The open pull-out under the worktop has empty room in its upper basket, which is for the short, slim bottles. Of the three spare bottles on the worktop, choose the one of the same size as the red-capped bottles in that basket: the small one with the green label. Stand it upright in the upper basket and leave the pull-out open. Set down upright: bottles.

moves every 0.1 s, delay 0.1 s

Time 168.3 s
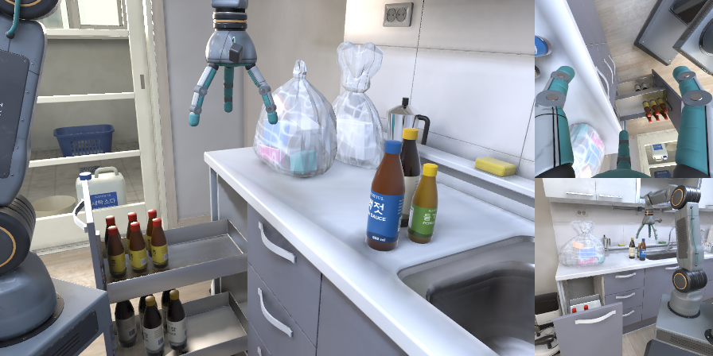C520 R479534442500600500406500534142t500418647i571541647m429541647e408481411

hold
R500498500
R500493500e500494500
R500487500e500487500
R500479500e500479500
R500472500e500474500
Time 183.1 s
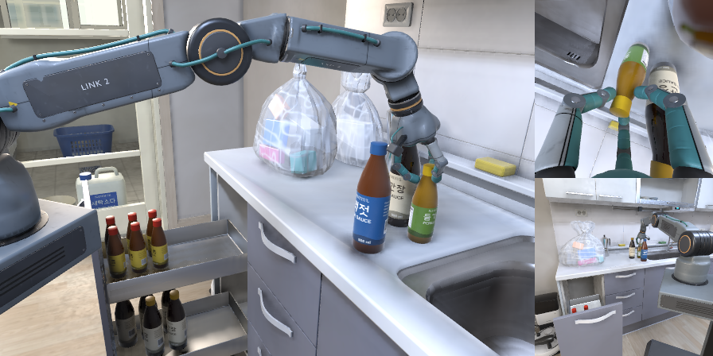C520 R579564447543590511467505594031t500479647i521512646m478512646e476504422

Rt500499500i496497500m504498500
Ri500499500m504498500
Ri501500500m504498500
Rt500504499i496498499m503498499
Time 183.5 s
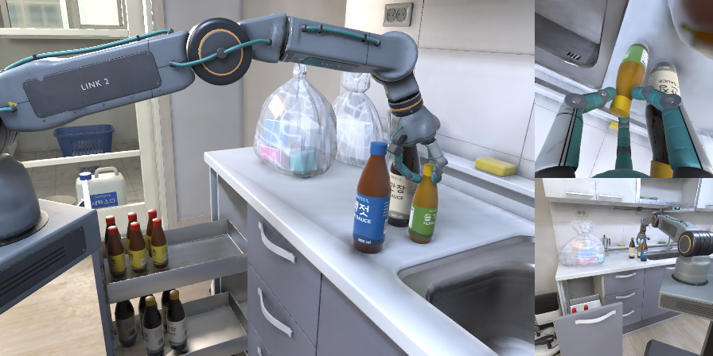C520 R579564447543590511467505594027t500478647i518510647m481511647e476504422

Rt500511496i488493495m510494495
Rt500513495i486493494m511493494
Rt500513494i487492493m513492493
R499498500t500513494i487491493m513491493
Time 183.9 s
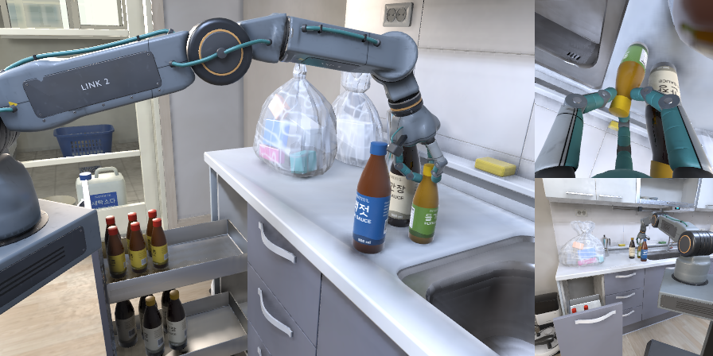C520 R579564447543590511467505594023t500480647i516510646m483510646e476504423

R499496500
R499492500
R499486500
R499478500t500513494i485490492m513490492
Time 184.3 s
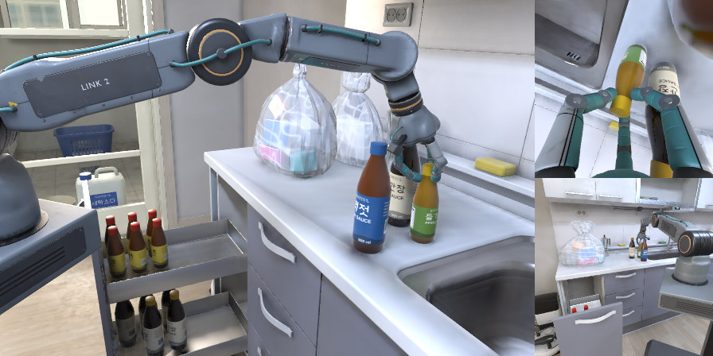C520 R579564447543590511467505594022t500480647i516510646m484510646e476504423

R499474499t500515493i483489490m515488491
R499473499t500517492i481488489m517487489
R499477500t500518491i481487488
R499483500m517487489
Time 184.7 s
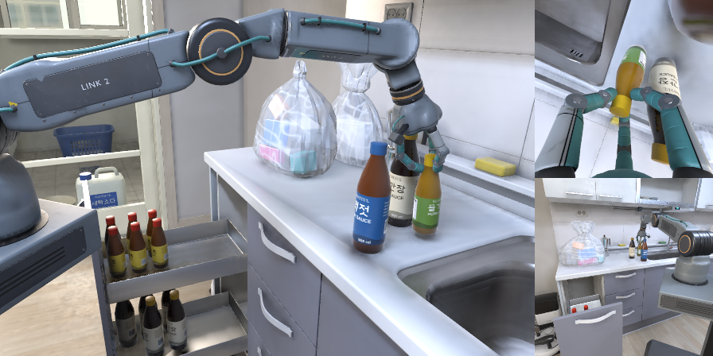C520 R579557447543590511467505594022t500481647i516509646m484510646e476505422

R498489500
hold
hold
hold
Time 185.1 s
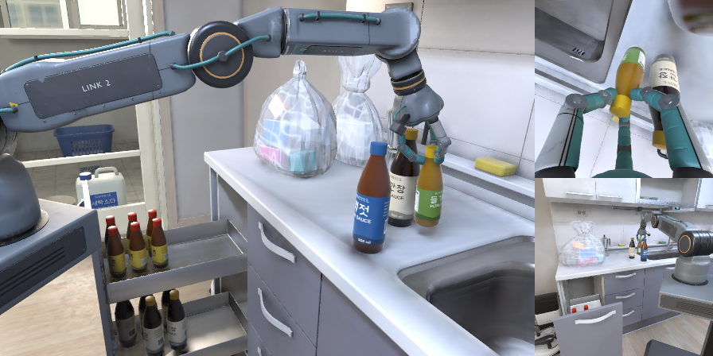C520 R579554447543590511467505594022t500481647i516509646m484510646e476505423

R499497500
Rm516486489
hold
hold
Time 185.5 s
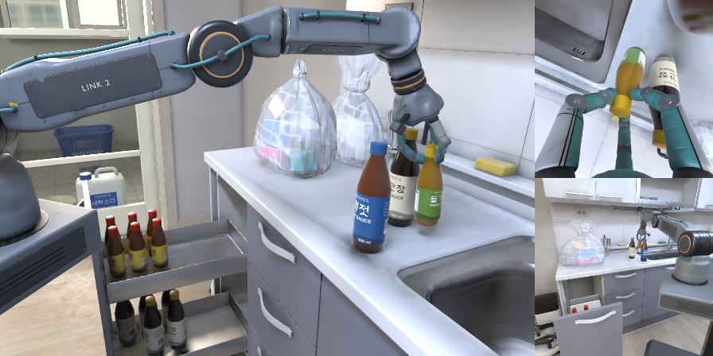C520 R579554447543590511467505594022t500480647i516509646m484510646e476505422

R497495500
R495492500
R491486500
R487481500
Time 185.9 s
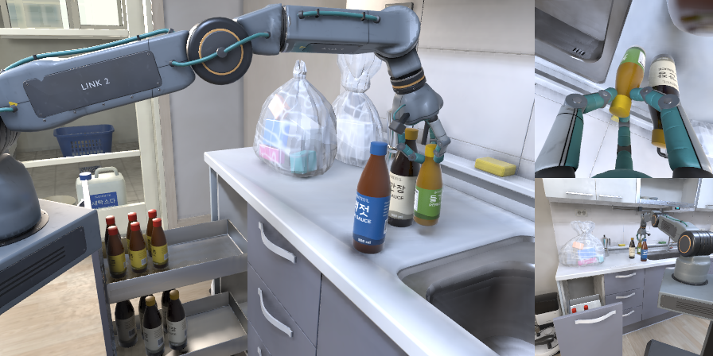C520 R579553447543590511467505594022t500480647i516509646m484510646e475504422

R480476501i481486488m515485489
R474472502
R466470505
R458470510
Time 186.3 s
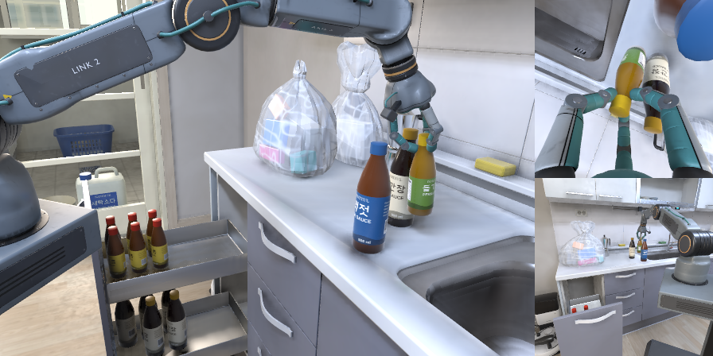C520 R572546448543590511467505594022t500480647i516509646m484509646e469487422

R449474517
R442480524
R436489531
R433497536
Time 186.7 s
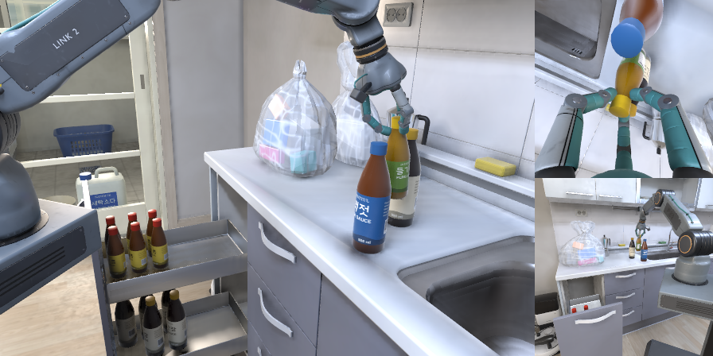C520 R559540453543589511467505594022t500480647i516509646m484509645e459473423

R432502539
R431505541i483486488m515485490
R431506541500499501500
R431507542500498501500
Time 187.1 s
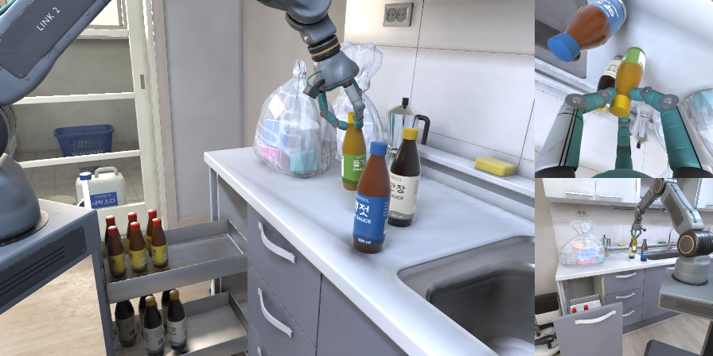C520 R536541466543589510467505594022t500480647i516509646m484509646e442457428

R432507541500497502500
R432508542500497502500
R432508542500496502500
R432507542500496502500
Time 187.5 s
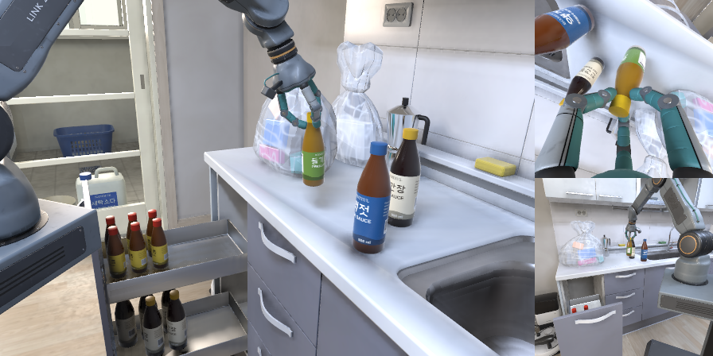C520 R519544477542590511465505594022t500480647i516508646m484509646e434453432

R432507541500495502500
R432507541500495502500
R432507541500495502500
R432508541499495502500
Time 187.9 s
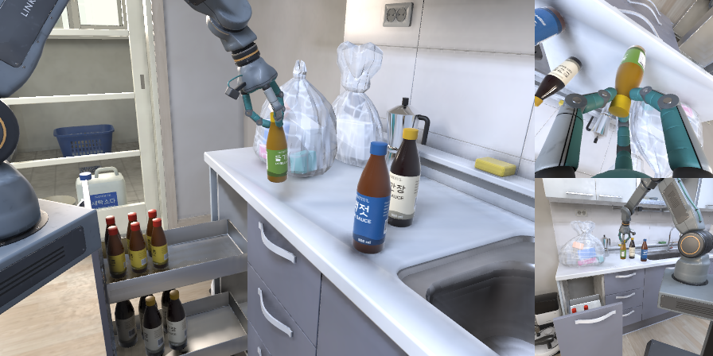C520 R496547492540591513460504592022t500480647i516508646m484509646e422449437

R433509541499495502500
R433511541500495502500
R434515540500495502500
R435519540500495502500
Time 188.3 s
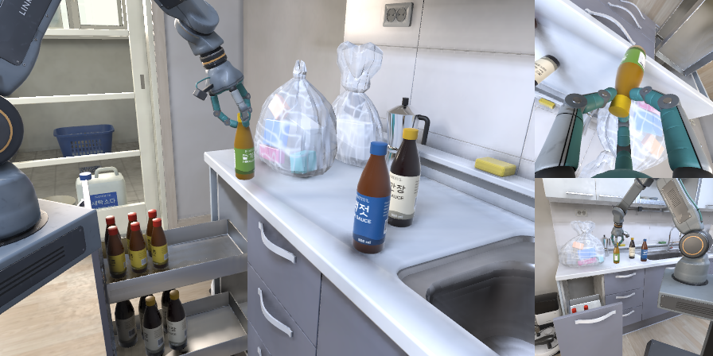C520 R478550503538591514456504590022t500480647i516508646m484509646e416448441

R436525539499495502500m514485491
R438530538499495502500
R441536536499495502500
R444541534500495502500
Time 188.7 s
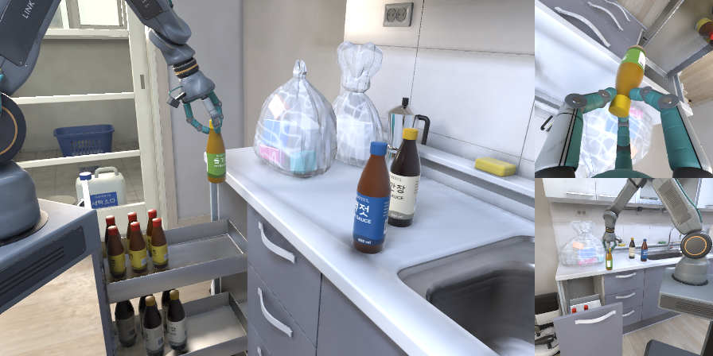C520 R457559517535592515451505587022t500480647i516508646m484509646e408451452

R448547532500495502500i484486489m514486490
R451553529500495501500
R456558526500495501500
R461563523500495501500
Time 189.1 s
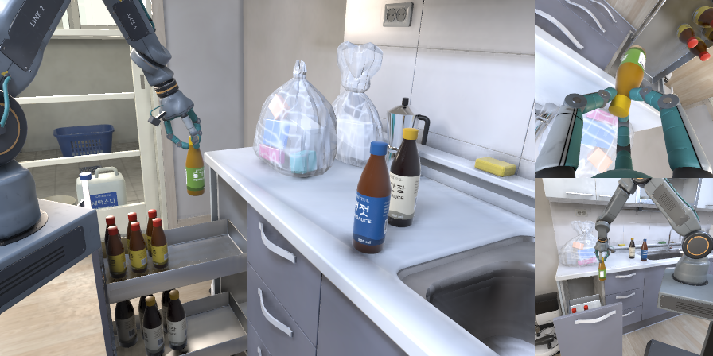C520 R443573525534593516447504585022t500480647i516508646m484509646e405457461

R467567519501495501500
R473570516
R478573512501497501500
R483575509
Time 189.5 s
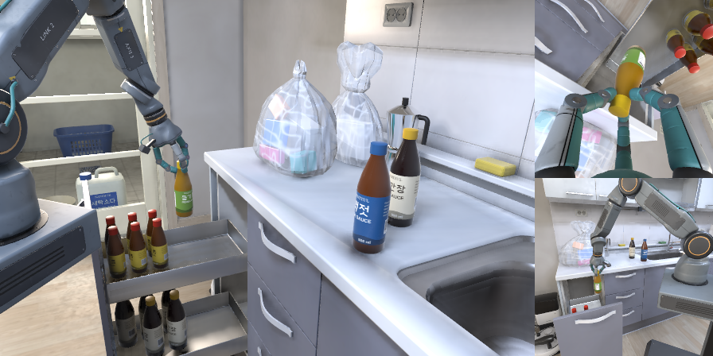C520 R433593532533593518443504582022t500480647i516508646m484508646e402469474

R488576505
R492576503
R495576501
R497573500
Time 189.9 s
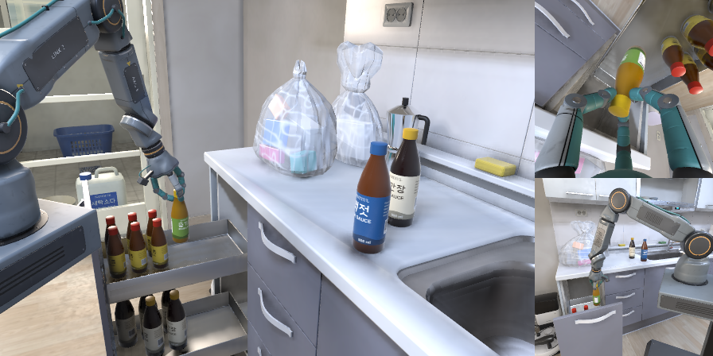C520 R429620534532593518442504581022t500480647i516508646m484508646e402491488

R498566499i485486489m513486491
R499557499
R500543499
R500531499
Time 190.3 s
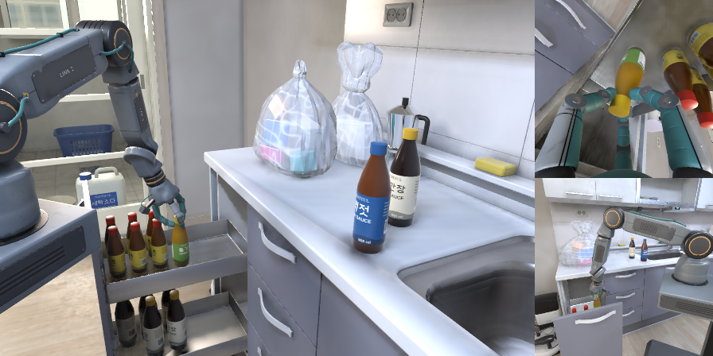C520 R429639534532593518442504581022t500479647i516508646m484508646e403508494

R500521499
R500514499
R500508499
hold
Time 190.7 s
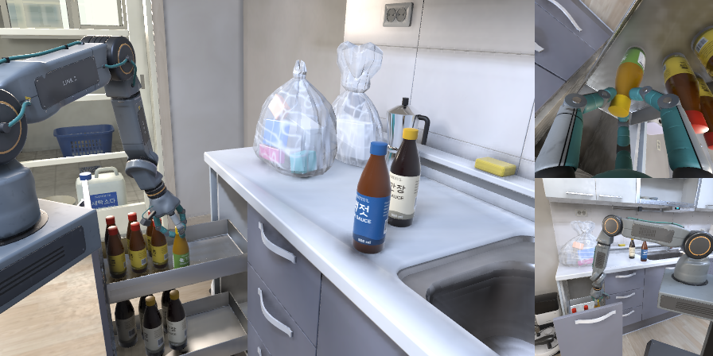C520 R429645534532593518442503582022t500479647i516508646m484508646e403513495

hold
Rt500519490m512485491
hold
hold
Rt500510496i493493496m506493496
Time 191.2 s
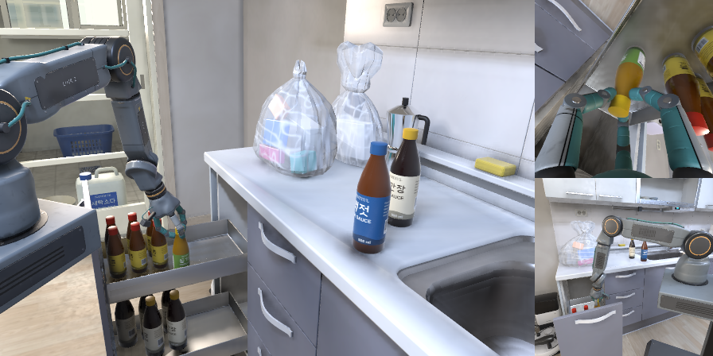C520 R429646534532593519442503582022t500479647i516508645m484508646e403513495

Rt500501500i500500501m501500500
R500499499t500498500i502501500m498501500
R500498499t500496500i504502500m497502500
R499495498t500490500i510505500m491505500
R497489497t500478499i523513500m479513500
R494480496t500473499i530518499m474515500
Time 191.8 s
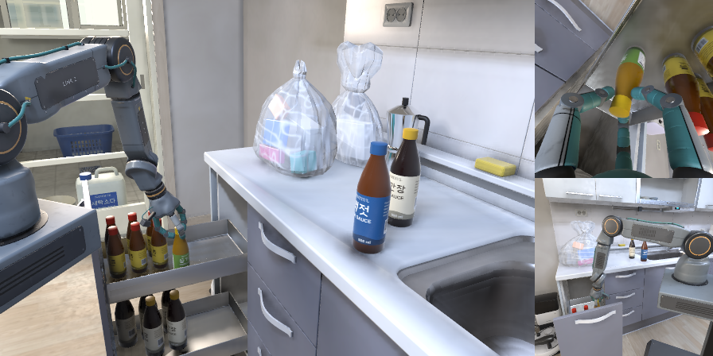C520 R429645534532593519442503582036t500472647i522512646m478512646e403512495

R492470495t500479500i521513500
R490457493i510507500m489507500
R489446493t500497500
R490435493
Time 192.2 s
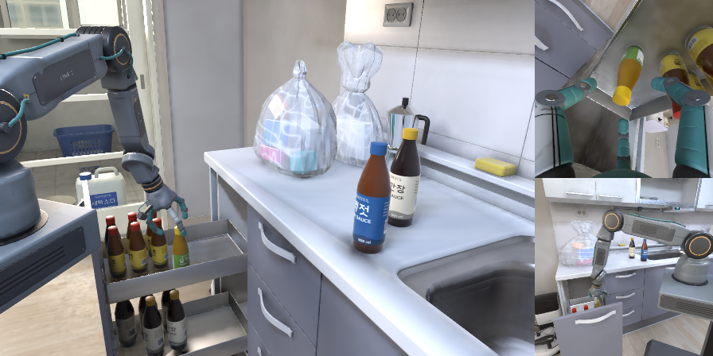C520 R427638533532593519442503582087t500448647i545526646m456525646e402506494

R492427494
R496422496
R498421497
R499426498
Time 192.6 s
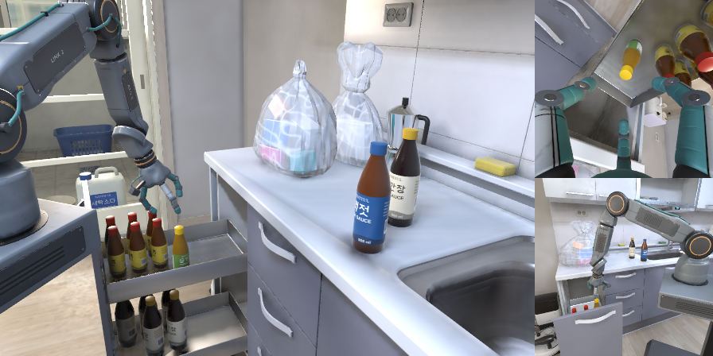C520 R424615531532593519442503581088t500448646i545526646m455526646e398483485

R500433498
R500448498
R500462499
R500477499
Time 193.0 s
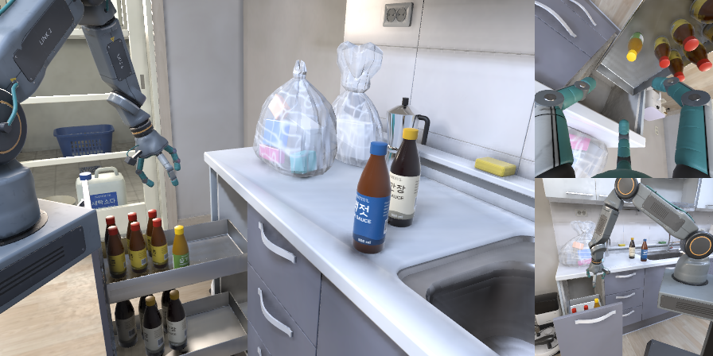C520 R424595531532593519442503582088t500448646i545526647m455526646e397470476

hold
hold
hold
hold
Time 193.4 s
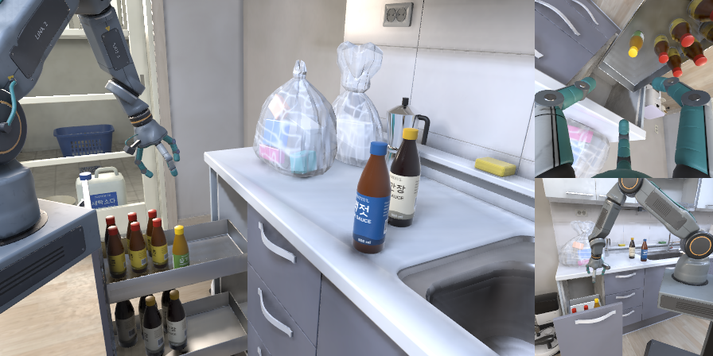C520 R424591531532593519442503581088t500448646i545526647m455526646e396468475

hold
hold
R501500499
R502500499
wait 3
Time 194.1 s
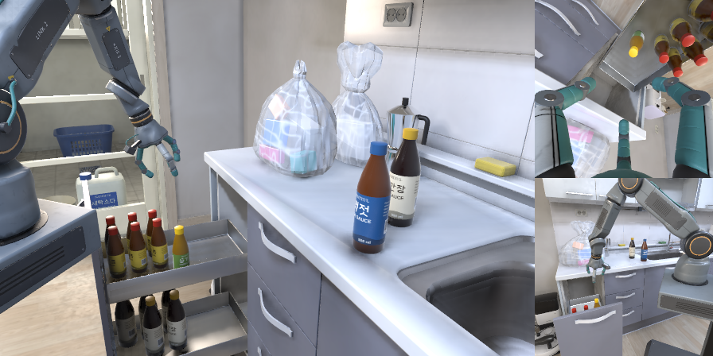C520 R424591531532593519442503581088t500448646i545526647m455526646e396468475

hold
hold
hold
hold
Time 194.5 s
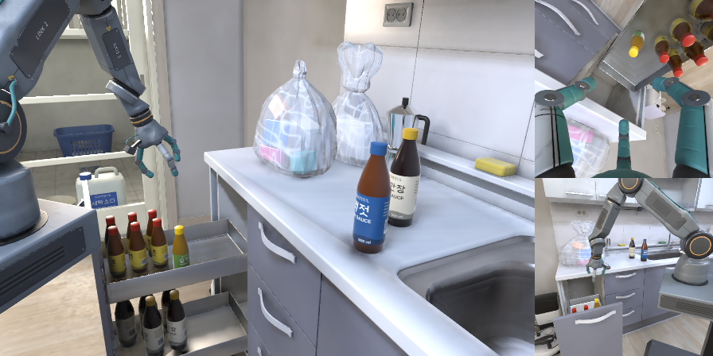C520 R424591531532593519442503581088t500448646i545526647m455526646e397468475

hold
hold
